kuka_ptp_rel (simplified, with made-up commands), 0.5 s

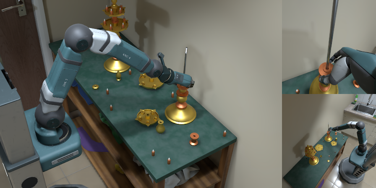R joints 9 19 113 -1 49, 661 -58 182, 40 39 -83, 70 -71 0, 34, tips 16 13 124, 15 79 125, 6 45 63. Torso joints 485. Base. Camera -199 -1091 1253, 40 65 -65, 85 -52 0

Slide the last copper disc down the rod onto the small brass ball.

PTP_REL {A1 -0.04, A2 0.11, A3 -0.03, A4 -0.07, A5 0.02}
GRIP(47.3)
SET_thumb({thumb_x -0.6, thumb_y -8.8, thumb_z 0.2})
SET_index({index_x 0.7, index_y 10.2, index_z 0.1})
SET_middle({middle_x 0.0, middle_y -0.6, middle_z 7.6})
